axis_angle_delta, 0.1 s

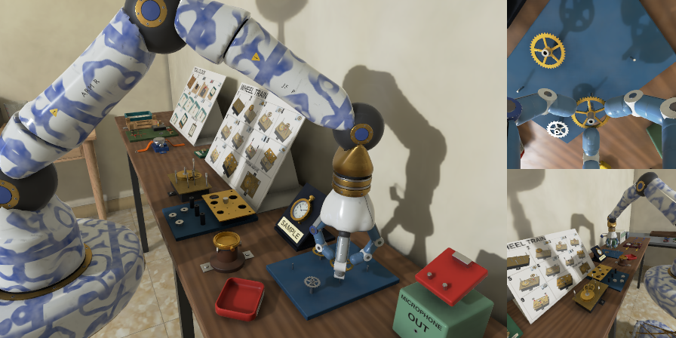R 540 -221 911, -1 0 -100, 27 -96 0, 32, tips 0 -25 132, 20 12 132, -20 11 132. Base. Camera 189 -604 1303, 39 84 -38, 90 -43 -1

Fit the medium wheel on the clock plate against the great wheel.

position: -0.1 0.1 2.8; gripper: 2.9; thumb: 0.0 0.1 -0.1; index: -0.2 -0.1 -0.1; middle: 0.1 -0.1 0.0
base: 0.0 0.0 0.0
